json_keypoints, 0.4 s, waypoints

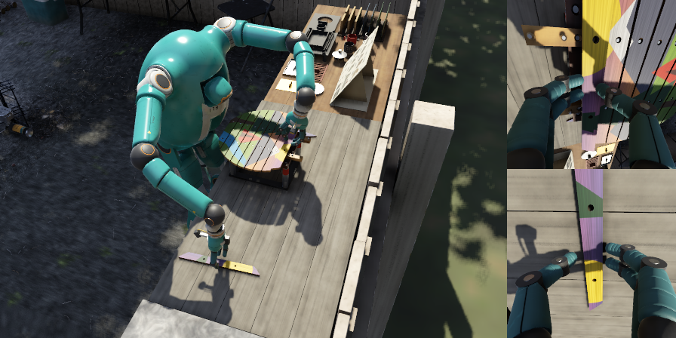R 481 -519 753, 1 -3 -100, -27 96 -3, 39, tips 0 -29 145, 12 27 146, -12 27 146. L 470 28 913, -25 -1 -97, -95 -19 25, 16, tips 0 15 143, 12 -18 146, -12 -18 146. Base. Camera 1133 -1282 2134, -39 61 -69, 85 52 -2
{"right": {"points": [479.4, -515.6, 872.5, 488.8, -546.7, 753.3, 472.8, -490.4, 751.7], "thumb": [0.0, -28.8, 145.1], "index": [11.5, 26.8, 146.3], "middle": [-11.5, 27.0, 146.3]}, "left": {"points": [500.0, 28.9, 1028.8, 453.1, 24.3, 917.0, 487.0, 31.0, 908.2], "thumb": [0.0, 14.6, 143.2], "index": [11.5, -18.1, 145.8], "middle": [-11.5, -18.1, 146.0]}, "base": [0.0, 0.0, 0.000]}

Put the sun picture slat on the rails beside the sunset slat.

{"right": {"points": [476.6, -514.4, 864.5, 485.9, -545.9, 745.4, 470.1, -489.9, 743.6], "thumb": [0.0, -28.4, 145.2], "index": [11.5, 26.7, 146.2], "middle": [-11.5, 26.8, 146.2]}, "left": {"points": [499.9, 28.6, 1018.8, 460.2, 25.7, 905.2, 480.0, 29.7, 900.0], "thumb": [0.0, -14.5, 123.9], "index": [11.5, 1.1, 138.2], "middle": [-11.5, 3.0, 137.9]}, "base": [0.1, -0.2, 0.000]}
